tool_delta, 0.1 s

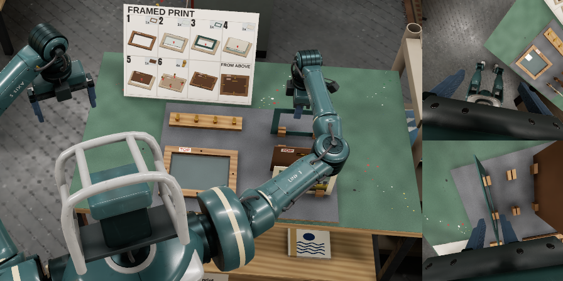R 288 1349 1112, 0 100 1, -7 1 -100, 30. L -306 1043 853, 0 100 0, 93 0 38, 110. Base. Camera 1484, 2 80 59, 100 -2 0

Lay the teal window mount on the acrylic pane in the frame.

R500500500500500500472 L500500500 B500500500
